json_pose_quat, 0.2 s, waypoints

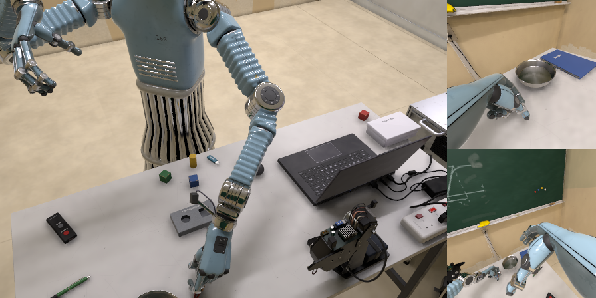R 511 13 519, -17 71 -68, 98 17 -7, 108, tips 16 23 126, 25 155 127, 7 155 127, -11 156 122, -28 156 103. L 635 348 38, -7 -56 -83, -91 -30 28, 4, tips 17 -69 128, 16 -109 127, 6 -69 82, -9 -63 71, -20 -60 62. Camera 1076 596 940, -69 -25 -68, -34 94 0
{"right": {"position": [0.511, 0.013, 0.519], "rotation": [0.326, -0.601, -0.692, -0.231], "gripper": 0.108, "thumb": [0.016, 0.023, 0.126], "index": [0.025, 0.155, 0.127], "middle": [0.007, 0.155, 0.127], "ring": [-0.011, 0.156, 0.122], "little": [-0.028, 0.156, 0.103]}, "left": {"position": [0.635, 0.348, 0.038], "rotation": [0.263, 0.795, -0.531, 0.129], "gripper": 0.004, "thumb": [0.017, -0.069, 0.128], "index": [0.016, -0.109, 0.127], "middle": [0.006, -0.069, 0.082], "ring": [-0.009, -0.063, 0.071], "little": [-0.020, -0.060, 0.062]}}

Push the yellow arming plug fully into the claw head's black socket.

{"right": {"rotation": [0.327, -0.600, -0.693, -0.231]}, "left": {"position": [0.649, 0.352, 0.035], "rotation": [0.255, 0.812, -0.508, 0.135], "thumb": [0.016, -0.069, 0.127], "middle": [0.006, -0.070, 0.082], "little": [-0.020, -0.061, 0.063]}}
